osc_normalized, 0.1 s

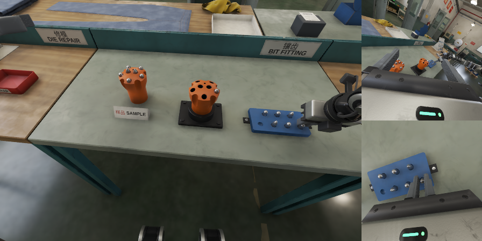R 438 -374 40, 40 -6 -91, -16 -99 0, 13. L 411 294 329, 56 -82 -7, -78 -56 27, 110. Base. Camera 115 3 450, 61 2 -79, 4 -100 0

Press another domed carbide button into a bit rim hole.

[0.000, 0.003, 0.040, 0.000, 0.000, 0.000, 0.81, 0.000, 0.000, 0.000, 0.000, 0.000, 0.000, -1.00, 0.000, 0.000, 0.000]
